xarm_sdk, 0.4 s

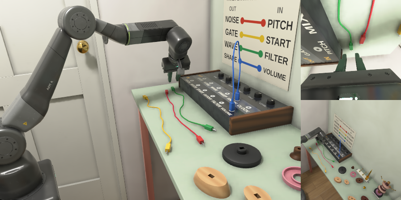R 747 100 60, 16 53 -84, -96 28 -1, 25. Base. Camera 199 -816 401, 39 84 -38, 89 -45 -8
arm.set_servo_cartesian([746.6, 99.9, 60.4, -179.2, 33.4, -105.9])
arm.set_gripper_position(191)
base.move(0.0, 0.0, 0.0)

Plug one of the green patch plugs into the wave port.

arm.set_servo_cartesian([747.2, 105.4, 57.0, -179.9, 35.1, -107.2])
base.move(0.1, 0.2, 0.0)
